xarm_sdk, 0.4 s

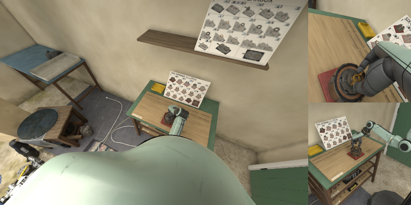R 542 78 120, -1 1 -100, 82 58 0, 13, tips 14 33 149, 21 78 150, 8 52 89, -13 48 80. Base. Camera 55 17 966, 53 25 -81, 43 -90 0
arm.set_servo_cartesian([541.8, 78.0, 120.1, -179.7, -0.6, 125.1])
arm.set_gripper_position(96)
arm.move_thumb(14.4, 33.2, 148.6)
arm.move_index(20.8, 78.3, 150.2)
arm.move_middle(7.7, 52.4, 89.3)
arm.move_ring(-13.4, 48.5, 79.8)
base.move(0.0, 0.0, 0.0)

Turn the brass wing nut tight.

arm.set_servo_cartesian([541.3, 78.4, 121.4, -180.0, 0.1, 129.7])
arm.set_gripper_position(108)
arm.move_thumb(35.1, 32.2, 147.9)
arm.move_index(16.5, 83.8, 149.5)
arm.move_middle(7.7, 52.7, 89.4)
arm.move_ring(-13.4, 48.0, 79.8)
